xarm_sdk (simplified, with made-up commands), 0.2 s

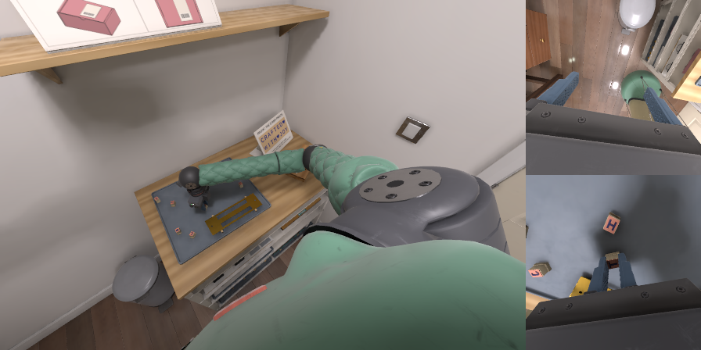R 637 -109 35, 0 0 -100, 68 -73 0, 18. L 522 507 284, 0 0 -100, 0 -100 0, 110. Base. Head -38 49. Camera 121 -44 782, 50 -41 -76, -62 -78 1
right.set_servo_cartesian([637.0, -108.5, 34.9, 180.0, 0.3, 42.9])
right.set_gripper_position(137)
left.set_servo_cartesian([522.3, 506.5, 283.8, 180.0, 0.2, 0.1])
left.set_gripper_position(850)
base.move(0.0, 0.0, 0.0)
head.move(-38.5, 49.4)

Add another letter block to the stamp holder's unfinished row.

right.set_servo_cartesian([636.3, -111.4, 64.5, 180.0, 0.3, 42.8])
right.set_gripper_position(68)
left.set_servo_cartesian([522.2, 506.4, 284.0, 180.0, 0.1, 0.1])
head.move(-38.4, 49.4)
